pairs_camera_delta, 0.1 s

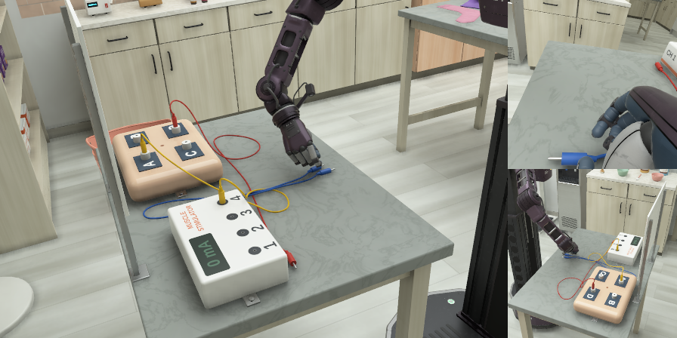R 152 -15 1124, 57 73 38, -1 48 -88, 13, tips 14 22 90, 14 57 92, 5 37 63, -8 34 56, -18 33 50. Base. Camera 582, -9 -87 -49

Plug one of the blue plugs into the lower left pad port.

position x=+0 y=+0 z=+3 rotation rx=-0.5 ry=-2.7 rz=-0.2 grip=-1 thumb thumb_x=+0 thumb_y=+1 thumb_z=+0 index index_x=+0 index_y=-2 index_z=-1 middle middle_x=+0 middle_y=-1 middle_z=+0 ring ring_x=+0 ring_y=+0 ring_z=+0 little little_x=+0 little_y=+0 little_z=+1 | base forward=+0 left=+0 turn_left=+0.0
